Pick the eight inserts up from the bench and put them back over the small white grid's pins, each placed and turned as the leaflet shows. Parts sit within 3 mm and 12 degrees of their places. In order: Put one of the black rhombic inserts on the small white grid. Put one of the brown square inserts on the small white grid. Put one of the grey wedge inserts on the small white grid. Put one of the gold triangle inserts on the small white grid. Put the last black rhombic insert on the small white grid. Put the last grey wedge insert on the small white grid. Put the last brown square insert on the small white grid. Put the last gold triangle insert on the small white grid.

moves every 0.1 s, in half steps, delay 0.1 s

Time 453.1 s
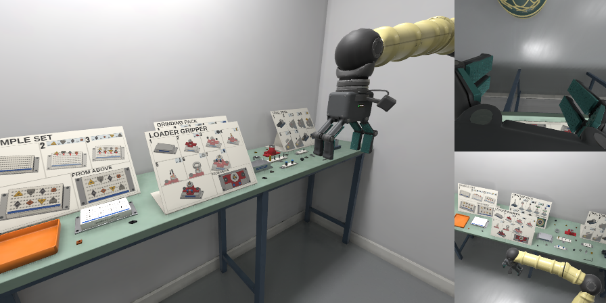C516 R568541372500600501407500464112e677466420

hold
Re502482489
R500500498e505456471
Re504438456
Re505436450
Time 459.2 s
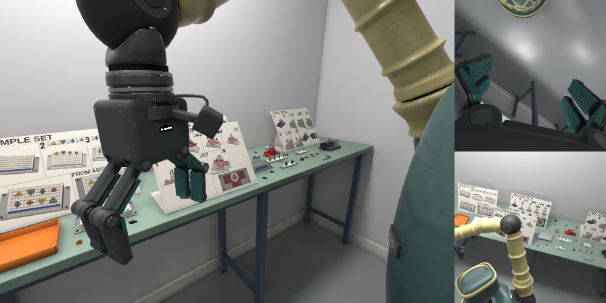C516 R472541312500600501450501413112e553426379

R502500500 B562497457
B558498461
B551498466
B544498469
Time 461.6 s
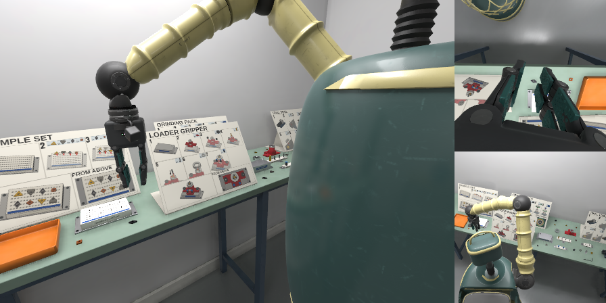C516 R436555375500600504404501473028e526434421

R471556548504562501500e467524496
R472556546504562501500e465528500
R473556542504562499500e463534507
R476558543504562499500e463536507
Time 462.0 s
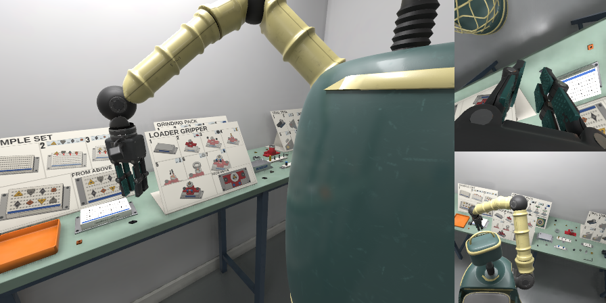C516 R429568386503600506403501526028e517442422

R475560541504560499500e462540513
R477556537504558499500e464542513
R483552530504552499500e469538510
R488544521504542499500e475538519
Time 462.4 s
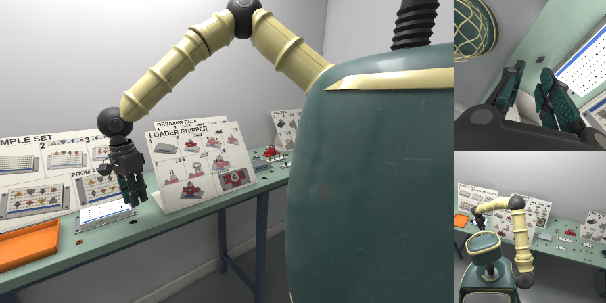C516 R425581394507600507423501564028e509451425

R494534511502524500500e481530518
R497526505e487516507
R500516500500502502500e494506499
hold
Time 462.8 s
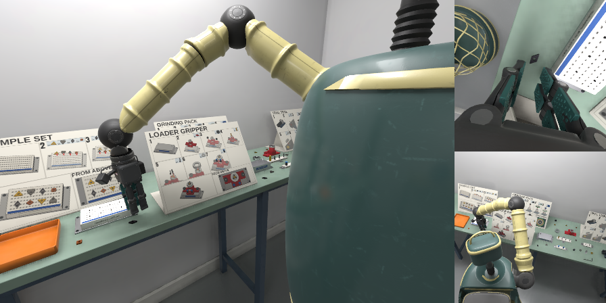C516 R424587396507600506431500572028e506455428

hold
hold
R498522500500496500494
R496544499500494500500
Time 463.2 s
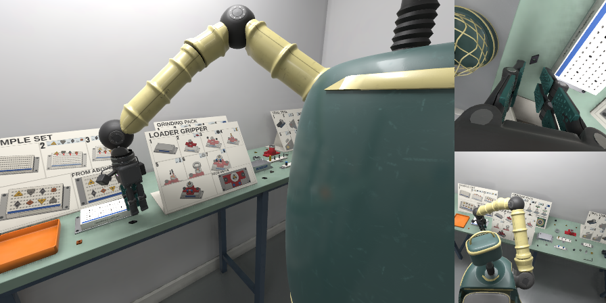C516 R424589396507600507430500572027e505456428

R496546499
R498532498
R502518500
R502512500
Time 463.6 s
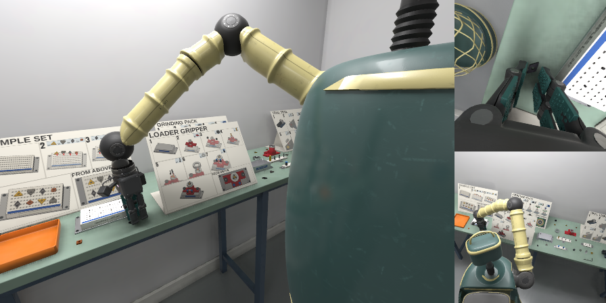C516 R423596396507600507429500571022e502460428

hold
R500506500
R500506500500500498490
R500506500500500498490
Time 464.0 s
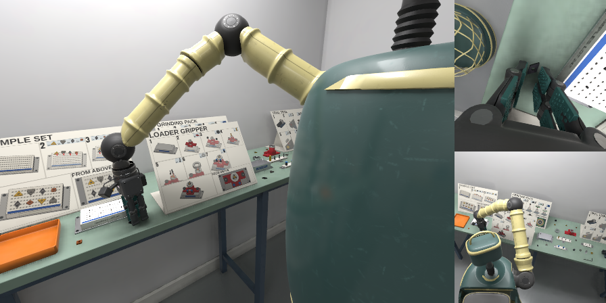C516 R423596396506600507429500571022e502460428

R500506500500500498490
R502506500500500500497
hold
R502506500502500498497
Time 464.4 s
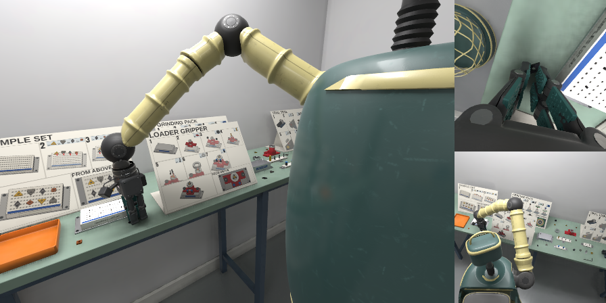C516 R423596396506600507429499571013e502460428

R502504500502500498497
R502506500500500498497
R502506500500500498497
R502506500500500498497
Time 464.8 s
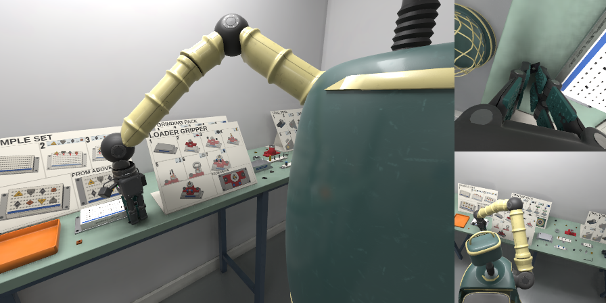C516 R423596396506600507429500571013e502461428

R502506500500500498497
R502506500500500498497
R502506500502498498497
R502506500502498498497
R502506498500500498497
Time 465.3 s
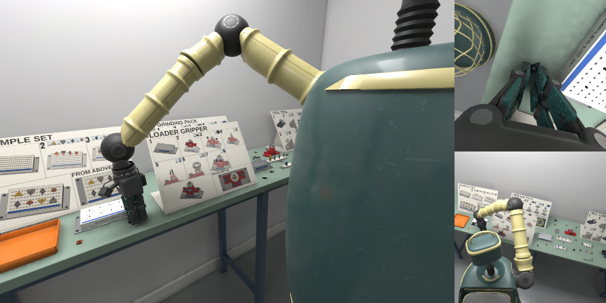C516 R423596396507600507429500570013e502461428

R502506500500500498497
R502496500500498498506e501494494
R500478500500496498500
R496454501500482500500
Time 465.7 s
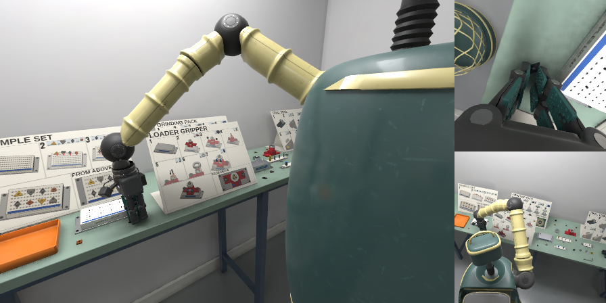C516 R423596396507599507428500570012e502460428

R493438503500458502500
R489432506500442500500
R487432507500438500500e528490531
R480434510500436500500e524496530
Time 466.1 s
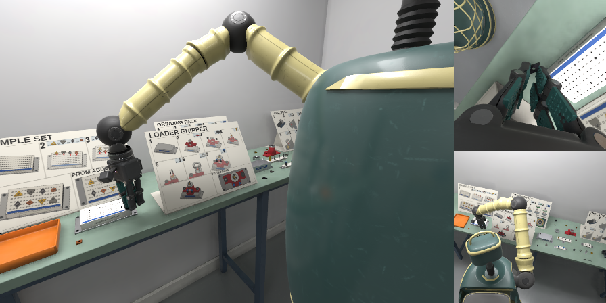C516 R421582397504600509410500543012e507457432

R470438514500436500500e516506532
R457452520500438500500
R444472525500438500500
R436488526500438500500
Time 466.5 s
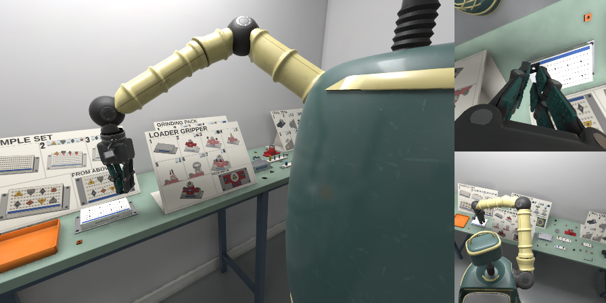C516 R414570401500600510400500497012e511459439

R434498529500436502500e478550525
R436506528500436502500e477550521
R438514526500436502500e474558521
R445530523500438502500e475562521
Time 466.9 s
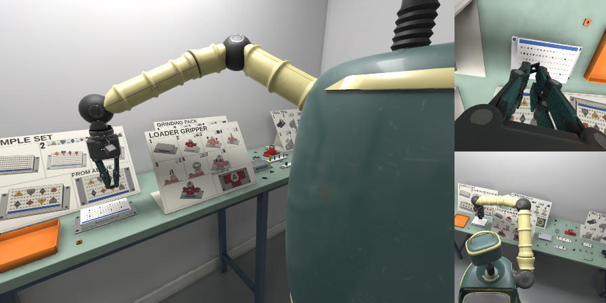C516 R398571408495600508416501446012e504473446

R455548519500438502500e477564521
R470556512500444502500e483558519
R485552507500452502500e489546518
R492544501500464502500e495534515
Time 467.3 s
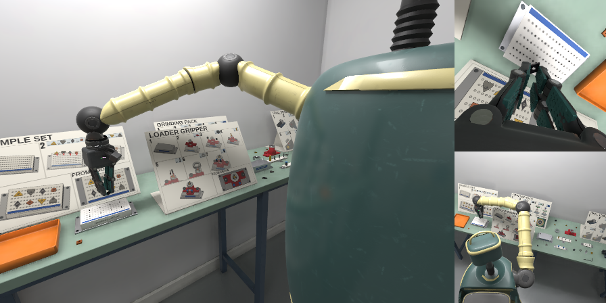C516 R391580411493600506442501418012e501483450

R498534498500482502500e496522509
R500522498500494500500e496512503
R500508500
hold
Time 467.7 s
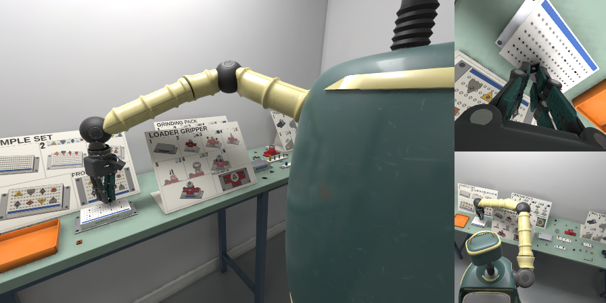C516 R390586411492600505453501412012e499489452

hold
R500506498
R499512496500502500500
R501512496
R502508498
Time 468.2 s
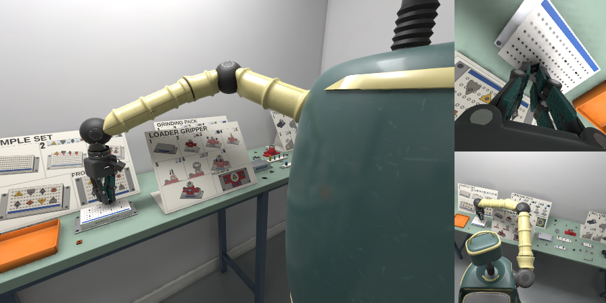C516 R390588411492600505453500412012e499490451

R500508500
R500508500
R500506500
hold
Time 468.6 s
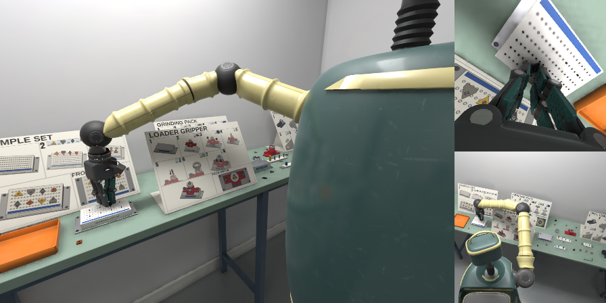C516 R390589410492600505452501412012e499491451

hold
R500502500500500500510
R500502500500500500505
hold
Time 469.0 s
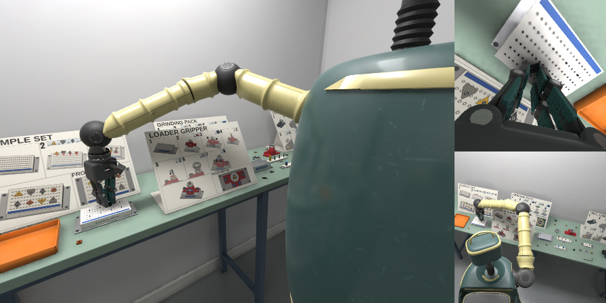C516 R390589410492600505452501412022e498491451

hold
hold
hold
R502494500
R502480498500502500500
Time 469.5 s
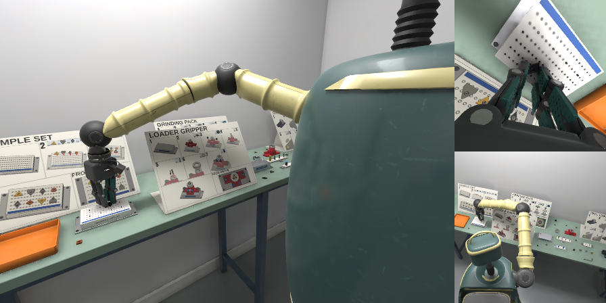C516 R390589410492600505452501412018e498491451

R501466494500516500517
R501462485500538500500
R504466477500552500500
R504472469500556500500e494458460
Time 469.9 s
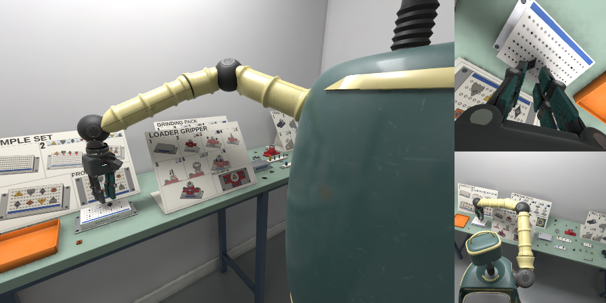C516 R391583408493600506437500423035e499484448

R505480464500558500500
R506486458500560500500
R508492458500558500500
R508496458500558498500
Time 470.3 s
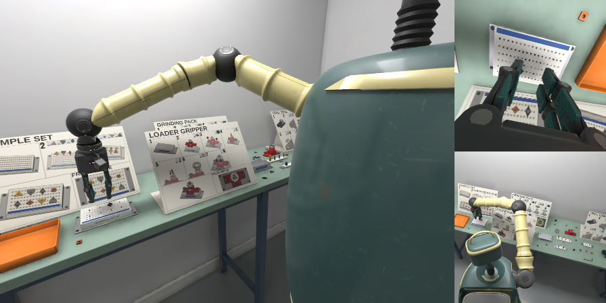C516 R392579400495599509410500457035e497477438

R506496458500558498500e486474450
R508498456500558500500
R508498456500558500500
R508500458500560498500
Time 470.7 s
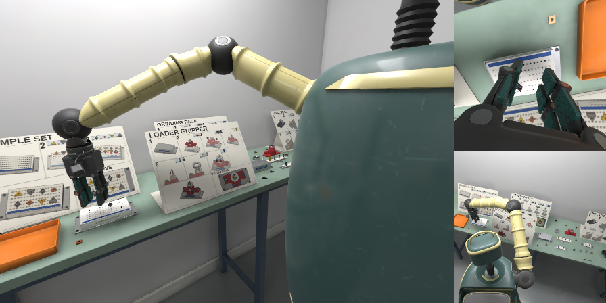C516 R393578392499599510400500494035e494473430

R506502458500558498500
R506504456500558500500e490496467
R508504456500558500500e490504480
R509508460500558500500e488514492
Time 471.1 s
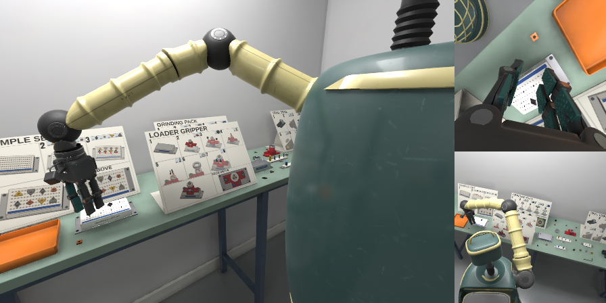C516 R395579383504600509407500538035e492471422

R507514464500558498500e485522499
R506522468500556498500e485532505
R503524475500552500500e487530507
R503526485500542500500
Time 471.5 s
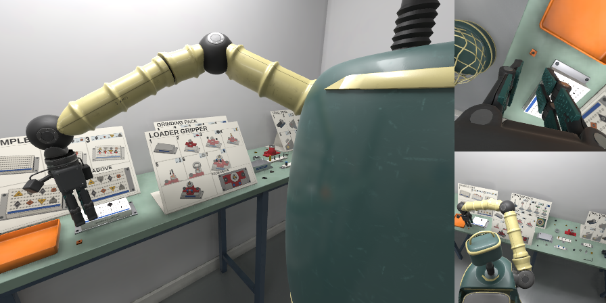C516 R396582375508599507432500573035e489475421

R502524491500528500500
R501524496500514500500
R500518498
R500508500
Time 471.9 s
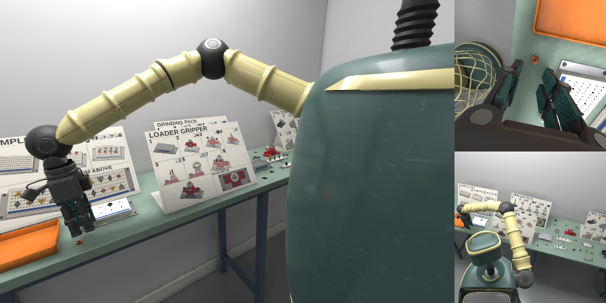C516 R397587373509599505451500587035e487479420

hold
hold
hold
R498518500500498500494
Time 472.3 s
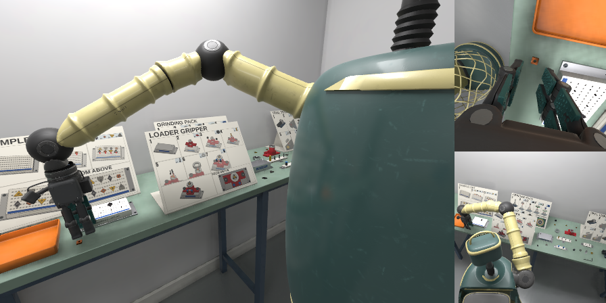C516 R397588373509599505451500587035e487479420

R496534501500496500500
R496536501
R498526502e492526512
R502518502e494528520
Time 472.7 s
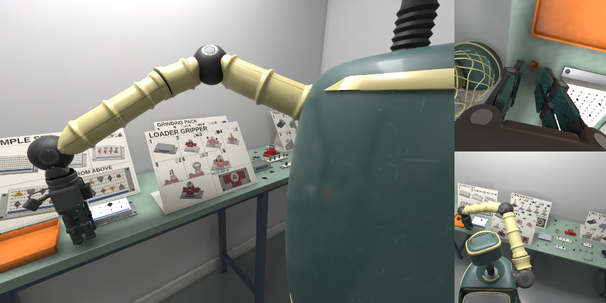C516 R396594373509599505449500586029e485483420

R500512502e497522517
Re498512509
R500504498500500500481
hold
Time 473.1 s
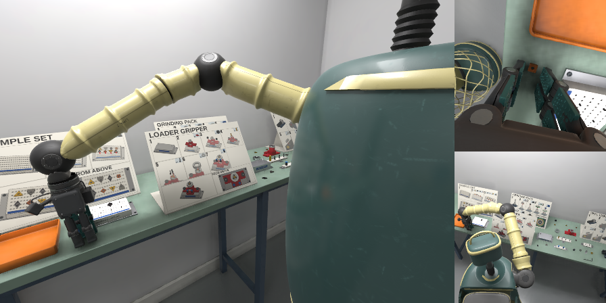C516 R396596373509599505449500586029e484487424

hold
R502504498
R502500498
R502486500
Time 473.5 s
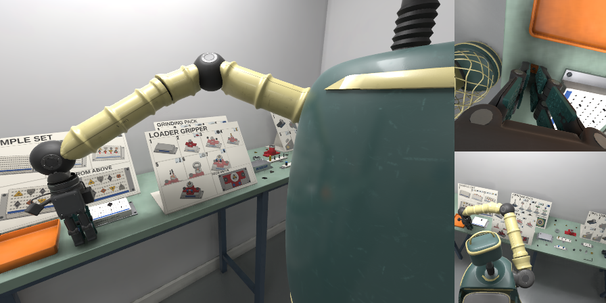C516 R396596373508600505449500586013e484487424

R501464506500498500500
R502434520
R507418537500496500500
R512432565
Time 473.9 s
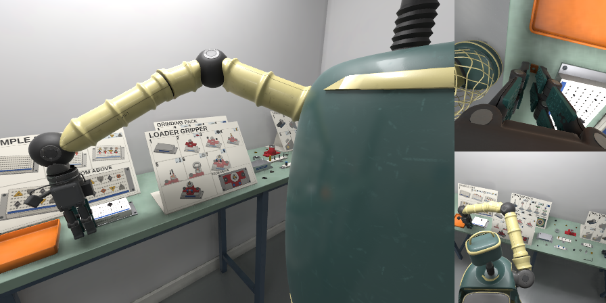C516 R396587376508600505448500585013e489481427

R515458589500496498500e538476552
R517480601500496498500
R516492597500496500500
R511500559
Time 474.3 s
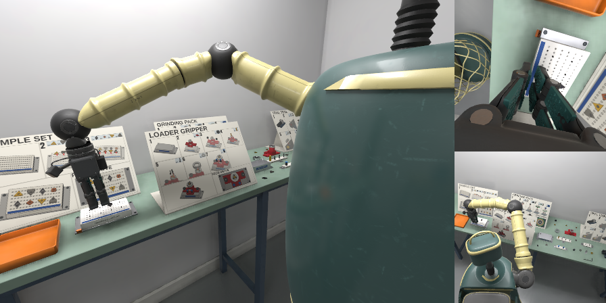C516 R399579392508600505446500584009e495477436

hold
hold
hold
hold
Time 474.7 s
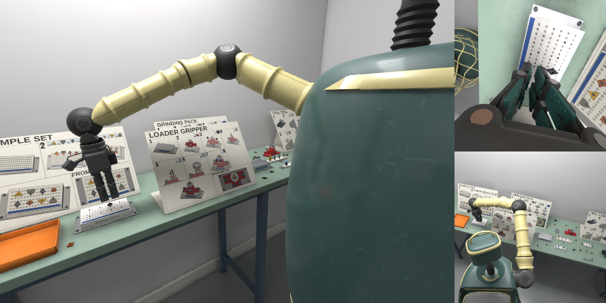C516 R401579399508600505445500583009e498477441

R497498482500504500540
R492498457500508500540
R484498426500512500540
R480500404500516500520
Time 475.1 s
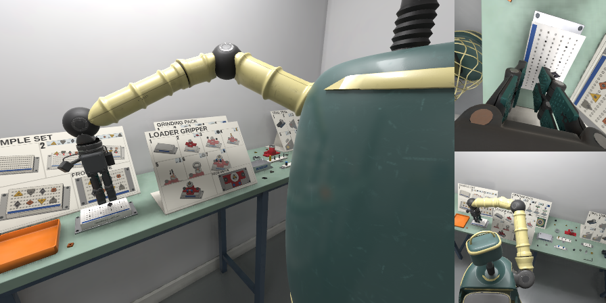C516 R400578395508600505447500585035e497477438

R478504394500518500500
R479512398500518500500
R485530421500516500500e466516441
R490544449500514500500e474520458
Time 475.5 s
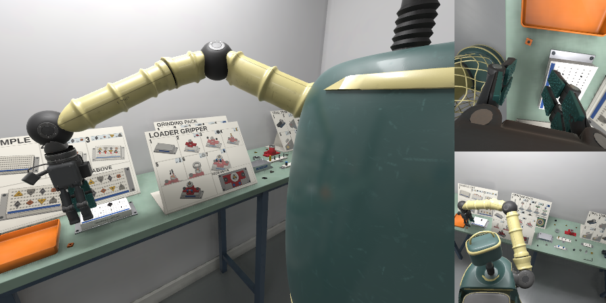C516 R395579374509600504458500591055e488479425

R496540476e484518481
R499530492498504500500
R500516500
hold
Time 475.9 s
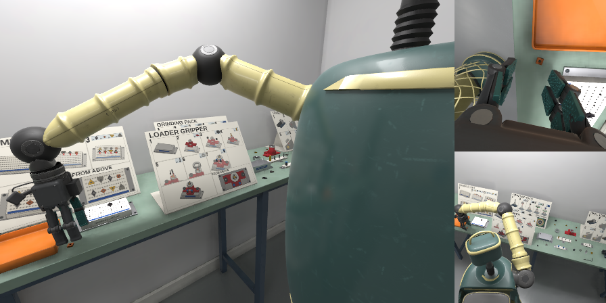C516 R394588367510599503465500594055e484483419

hold
hold
R498516502500500500494
R496532503e490530510
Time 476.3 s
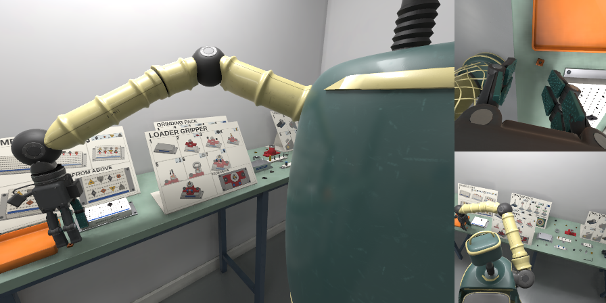C516 R393589367509600503465500594055e484483419

R496536501e491538516
R498528500e492532514
R500518500e496520509
R500512500
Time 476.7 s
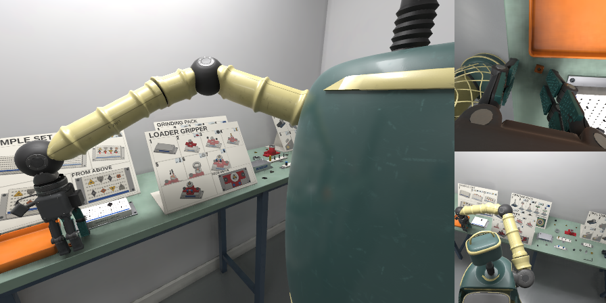C516 R393596367510599503465501594049e482490421

hold
hold
R500502500500500500461
hold
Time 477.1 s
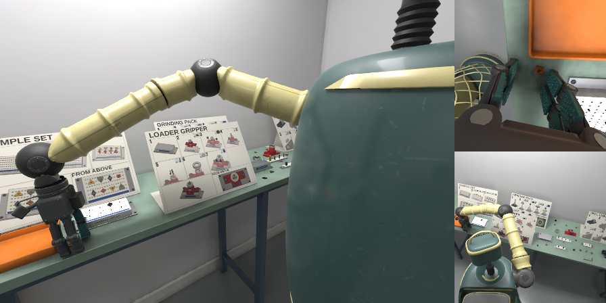C516 R393596367509600503465500594048e482491422

hold
hold
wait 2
R502502500500500500497
R502502500500500500506
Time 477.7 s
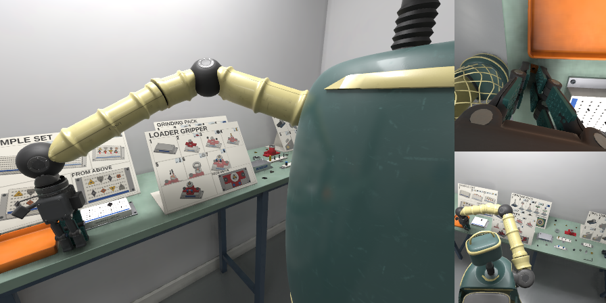C516 R393596368509600503465500594013e482491422

hold
hold
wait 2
R500486500
R501466504
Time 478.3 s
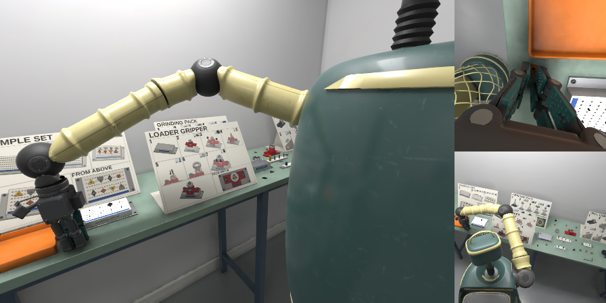C516 R393596367509600503465500594012e482491422

R503440518500494500500
R509426535500490500500
R513434557500488500500
R517452576500488498500
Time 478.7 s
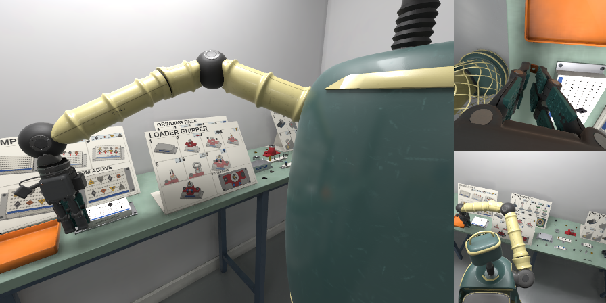C516 R395582375508600504459500591012e488483428

R519474590500488498500
R522488596500488500500e538488560
R522498596500488500500e538492558
R520500596500488500500
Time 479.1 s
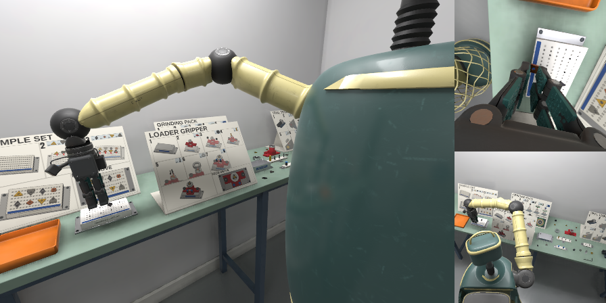C516 R399578392508600504452500588012e494481438

R520508592500488500500
R518514586502488500500
R516526564502490500500
R510534541500492500500
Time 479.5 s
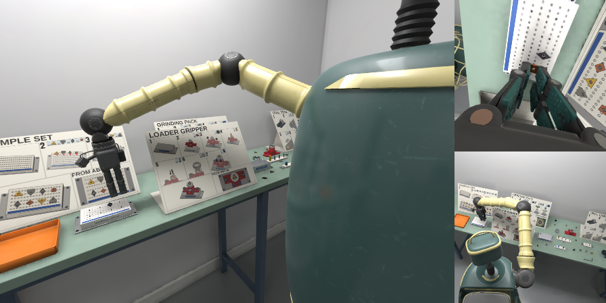C516 R403580411508600505445500583012e502482450

R504534522
R501524508
R500512500502500500500
hold
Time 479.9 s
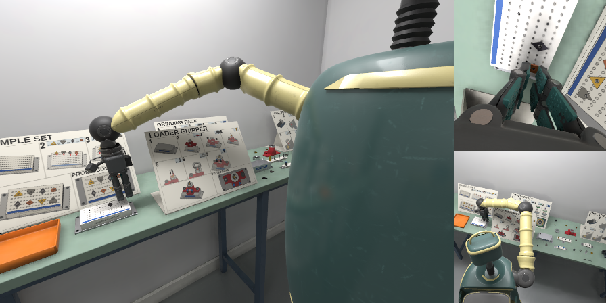C516 R404587415508600505442500582012e503486454

hold
hold
R500504498
R497508496
R498508498
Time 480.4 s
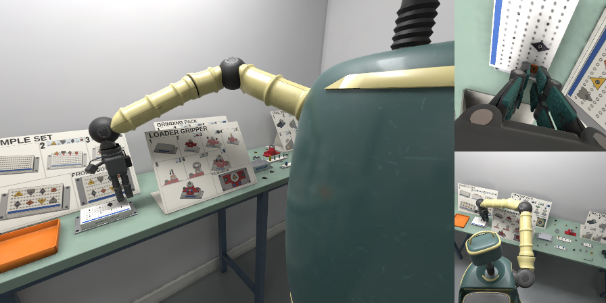C516 R404588415508600506442500582012e502486454

R498508500
R500508500
R500508500
hold
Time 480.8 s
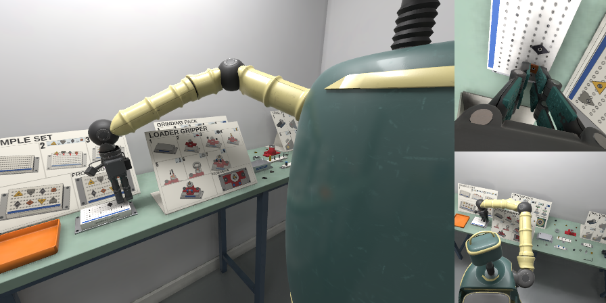C516 R404589415508600506442500582013e502487454

hold
R500500500
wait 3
R500500500500500500510
R500500500500500500505
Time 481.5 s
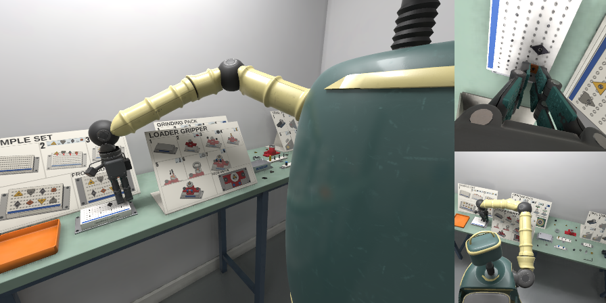C516 R404589415508600506442500582013e502487454

hold
hold
R501494496
R506476489
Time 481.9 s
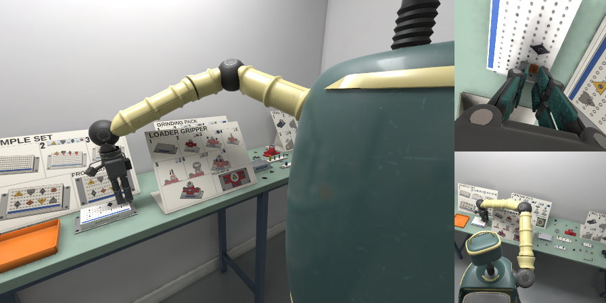C516 R404589415508600506442500582018e502487454

R518458474500502500528
R537446450
R552444429
R558450420
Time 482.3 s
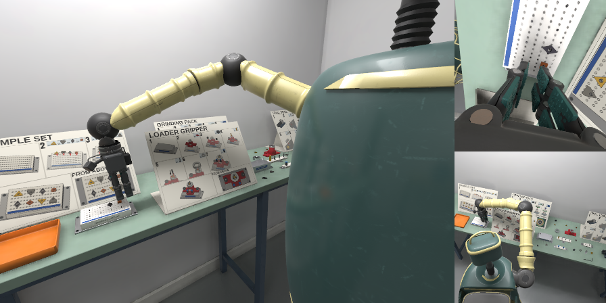C516 R408582409508600506443500582018e504481453

R562456419
R567460422500502498500
R577468443500508498500e531450492
R588480489498516498500e552454519
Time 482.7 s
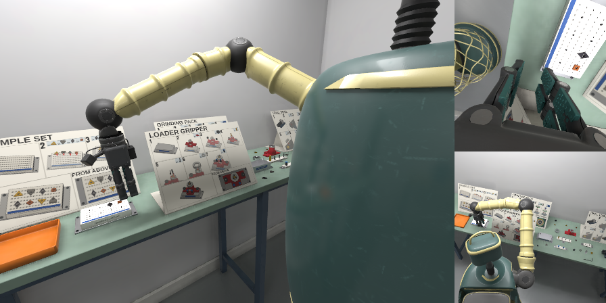C516 R421572392507600506444499583043e509470450

R594490535498520498500
R595496559498520498500
R594500566500520498500
R594500564500520498500
